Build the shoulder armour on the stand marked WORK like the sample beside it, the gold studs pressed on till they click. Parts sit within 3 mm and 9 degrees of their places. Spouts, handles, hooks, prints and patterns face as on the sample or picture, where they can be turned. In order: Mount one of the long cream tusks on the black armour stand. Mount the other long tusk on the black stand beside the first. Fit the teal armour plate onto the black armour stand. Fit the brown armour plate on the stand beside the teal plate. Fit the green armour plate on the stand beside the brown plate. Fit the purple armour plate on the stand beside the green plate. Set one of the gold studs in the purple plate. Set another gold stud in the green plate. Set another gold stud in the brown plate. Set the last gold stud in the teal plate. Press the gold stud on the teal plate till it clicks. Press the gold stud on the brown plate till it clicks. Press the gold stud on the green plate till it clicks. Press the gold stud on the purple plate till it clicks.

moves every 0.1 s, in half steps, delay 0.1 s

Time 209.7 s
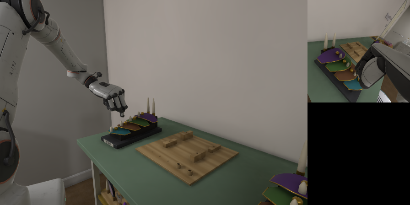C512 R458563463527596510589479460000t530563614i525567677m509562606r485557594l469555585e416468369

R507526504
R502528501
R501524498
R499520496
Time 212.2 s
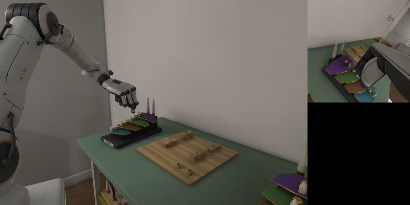C512 R469563474526596510589479460000t530563614i525568676m509562606r485557594l469555585e421475378

R499524496
R499522496
R499528496i499504502
R499536496
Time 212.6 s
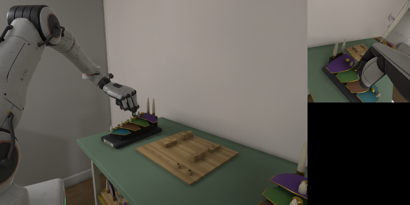C512 R469566475527596511589479460000t530563614i525568676m509562606r485557594l469555585e421476379

R499544496i499503501
R500550494i500501500
R502550494
Ri500502501
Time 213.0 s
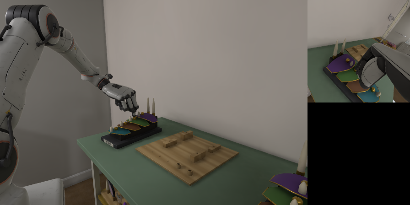C512 R469566475529595512589478460000t530563614i524569677m509562606r485557594l469555585e420476379

Ri499504501
Ri499502501
R503548495i500499499
R503534495i500501500
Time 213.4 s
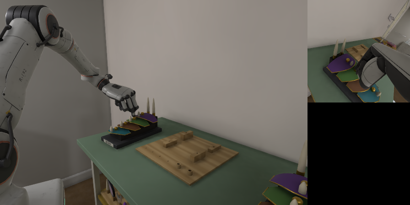C512 R469567475529595512589478460000t530562614i524568677m509562606r485557594l469555585e420476380

R503518495i500499499
R501492496i499502501
R502464499i499504501
R514444510i500499500
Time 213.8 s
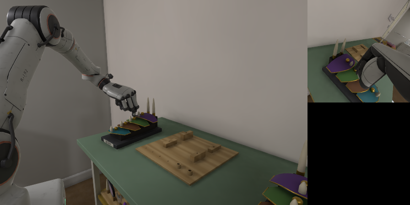C512 R469566475528596510589479460000t530563614i524569677m509562606r485557594l469555585e420476379

R525446523
R536474534
R541494540
R535512532
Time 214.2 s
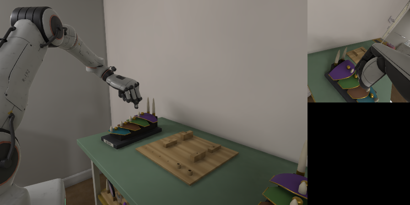C512 R474557480527596510589479460000t530563614i525567676m509562606r485557594l469555585e422478381

R520522518
R509528506
R500528500
R499528498
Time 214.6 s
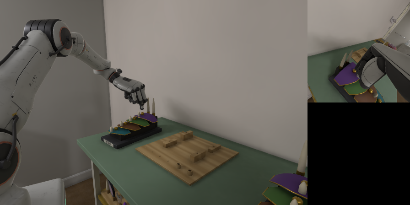C512 R479561485527596510589479460000t530563614i525567676m509562606r485557594l469555585e425483386

R499524496
R499530496
R499538496i500501500
R499546496i500502501
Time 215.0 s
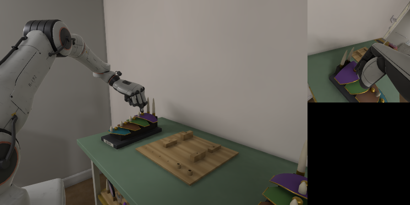C512 R479564485528595511589479460000t530563614i525567676m509562606r485557594l469555585e425483386

R499552496
R499552496i499504501
hold
Ri499504501
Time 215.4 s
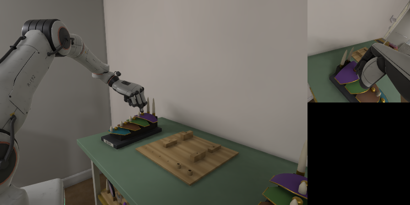C512 R479564485529595512589478460000t530562614i525567676m509562606r485557594l469555585e424483386

hold
R501550496i499505502
R501538496
R501520496i499505502
R503492497i499503501
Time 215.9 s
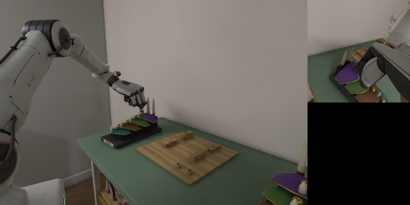C512 R478564485529595512589478460000t530562614i524568677m509562606r485557594l469555585e424483386

R502464494
R491442487503506505500i500499500
R475442477509510506500i500497499
R456466462516516510500
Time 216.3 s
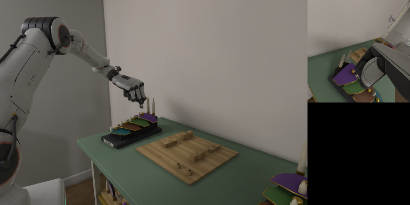C512 R477556484526596511588481457000t530563614i524570678m509562606r485557594l469555585e424482385

R441488447520520511500
R429504440516516510500i500499500
R421514438508510508500
R420522435503506505500
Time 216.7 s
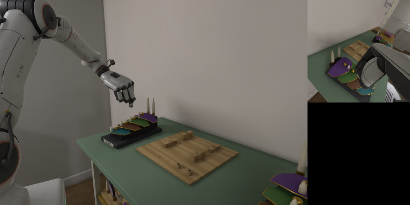C512 R463554473521596521584494445000t530563614i524568677m509562606r485557594l469555585e421472374

R420530435
R421532438
R425530441
R435526450
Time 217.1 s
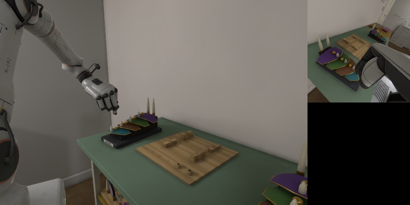C512 R446560460520595522583495444000t530563614i525567676m509562606r485557594l469555585e416465364

R447522457
R466512472
R481506485
R494504492
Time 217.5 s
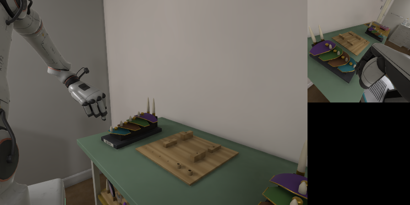C512 R436564452520595522583495444000t530563614i525567676m509562606r485557594l469555585e412463360

hold
hold
hold
hold
